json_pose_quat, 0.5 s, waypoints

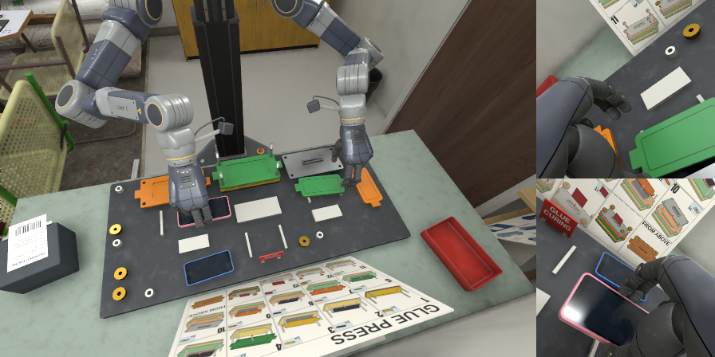R 592 -138 107, 3 1 -100, 100 1 3, 54, tips 15 13 124, 23 81 126, 7 81 125, -10 40 58, -21 39 53. L 553 242 96, 2 0 -100, -100 0 -2, 70, tips 15 -5 124, 24 -90 125, 6 -89 125, -10 -40 66, -22 -39 59. Base. Camera 870 -79 654, -51 18 -84, 25 97 5
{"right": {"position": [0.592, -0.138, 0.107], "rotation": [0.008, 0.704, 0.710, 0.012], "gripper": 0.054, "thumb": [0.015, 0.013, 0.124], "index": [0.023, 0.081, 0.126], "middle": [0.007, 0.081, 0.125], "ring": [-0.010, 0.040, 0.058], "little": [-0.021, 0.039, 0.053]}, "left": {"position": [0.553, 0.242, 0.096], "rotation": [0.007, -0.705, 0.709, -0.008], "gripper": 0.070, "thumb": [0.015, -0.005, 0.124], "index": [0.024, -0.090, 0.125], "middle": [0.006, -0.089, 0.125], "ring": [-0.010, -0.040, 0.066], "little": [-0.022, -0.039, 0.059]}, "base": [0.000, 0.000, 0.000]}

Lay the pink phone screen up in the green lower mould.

{"right": {"position": [0.507, -0.051, 0.145], "rotation": [0.005, 0.707, 0.707, 0.006], "gripper": 0.039, "thumb": [0.015, 0.024, 0.123], "index": [0.023, 0.076, 0.125], "middle": [0.006, 0.075, 0.124], "ring": [-0.010, 0.043, 0.056], "little": [-0.021, 0.041, 0.051]}, "left": {"thumb": [0.015, -0.004, 0.124], "middle": [0.006, -0.090, 0.125], "ring": [-0.010, -0.040, 0.065], "little": [-0.021, -0.039, 0.059]}}
